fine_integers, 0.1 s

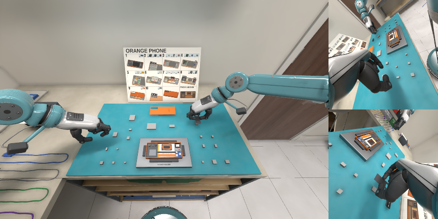R 503 -153 56, 9 -2 -100, -1 100 -2, 6, tips 18 31 106, 18 61 108, 6 43 67. L 382 246 95, 0 0 -100, -43 90 0, 14, tips 17 -27 106, 18 -67 108, 6 -43 74. Base. Head 0 46. Camera 167 0 468, 70 0 -72, 0 -100 0
50292,-15271,5635,-104,30528,-315,605,1797,3110,10570,1793,6094,10797,624,4335,6652,38177,24620,9512,-6938,30627,14,1355,1742,-2677,10640,1752,-6725,10792,636,-4339,7425,0,0,0,-2,8001

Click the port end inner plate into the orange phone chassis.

46157,-12338,6435,-37,30607,-712,280,1827,3240,10536,1849,5792,10703,624,4435,6653,38196,24604,9461,-6938,30628,18,1368,1741,-2691,10645,1754,-6730,10787,631,-4331,7506,-3,-1,0,1,7999
